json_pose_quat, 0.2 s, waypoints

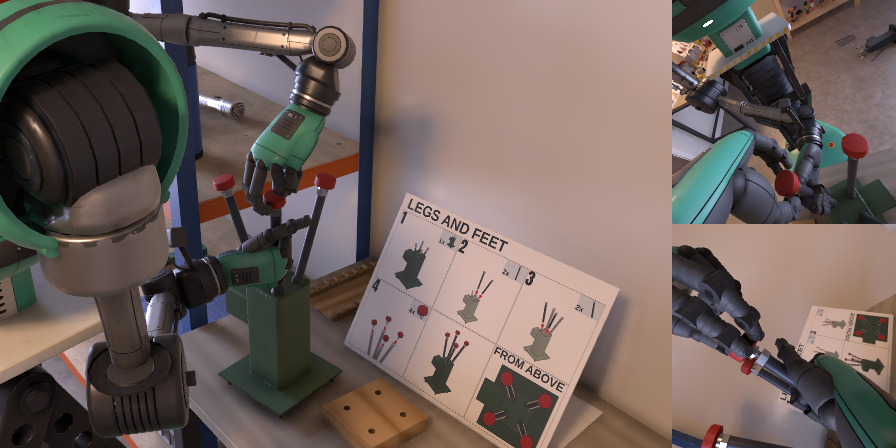R 465 15 320, 91 34 23, 37 -92 -9, 0, tips 64 97 78, 22 44 57, 5 45 54, -12 44 54, -29 41 61. L 408 -19 394, 13 15 -98, 99 4 14, 33, tips 15 -23 124, 24 -72 126, 6 -71 125, -9 -40 58, -22 -40 52. Base. Camera -284 -741 897, 66 58 -48, 66 -75 1
{"right": {"position": [0.465, 0.015, 0.320], "rotation": [0.176, -0.615, -0.084, -0.764], "gripper": 0.000, "thumb": [0.064, 0.097, 0.078], "index": [0.022, 0.044, 0.057], "middle": [0.005, 0.045, 0.054], "ring": [-0.012, 0.044, 0.054], "little": [-0.029, 0.041, 0.061]}, "left": {"position": [0.408, -0.019, 0.394], "rotation": [0.005, -0.686, -0.720, -0.103], "gripper": 0.033, "thumb": [0.015, -0.023, 0.124], "index": [0.024, -0.072, 0.126], "middle": [0.006, -0.071, 0.125], "ring": [-0.009, -0.040, 0.058], "little": [-0.022, -0.040, 0.052]}, "base": [0.000, 0.000, 0.000]}

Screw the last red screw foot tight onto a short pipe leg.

{"right": {"position": [0.463, 0.017, 0.318], "rotation": [0.174, -0.626, -0.083, -0.756], "thumb": [0.065, 0.096, 0.080], "index": [0.023, 0.045, 0.056], "middle": [0.005, 0.046, 0.052], "ring": [-0.012, 0.045, 0.052], "little": [-0.029, 0.042, 0.061]}, "left": {"position": [0.407, -0.019, 0.394], "rotation": [-0.010, -0.579, -0.809, -0.103], "gripper": 0.034, "ring": [-0.009, -0.040, 0.060], "little": [-0.021, -0.039, 0.055]}}
